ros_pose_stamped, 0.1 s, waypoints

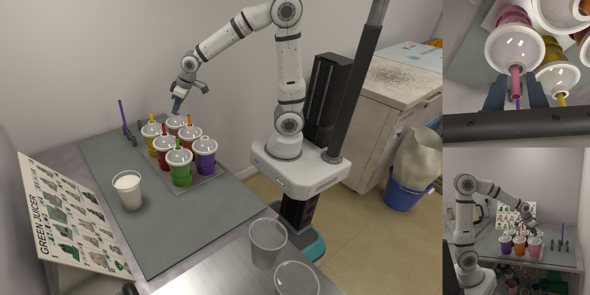R 414 -310 201, 27 -24 -93, 67 74 0, 27. Base. Camera 803 656 757, -43 -68 -59, -84 54 1
pose: {position: {x: 0.4145, y: -0.3096, z: 0.2008}, orientation: {x: 0.353, y: 0.917, z: -0.066, w: 0.173}}
gripper: {position: 0.0274}
base: {forward: 0.0000, left: 0.0000, turn_left: 0.000}

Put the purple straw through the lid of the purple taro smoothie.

pose: {position: {x: 0.4221, y: -0.3176, z: 0.2515}, orientation: {x: 0.351, y: 0.917, z: -0.070, w: 0.176}}
base: {forward: -0.0008, left: 0.0000, turn_left: 0.000}
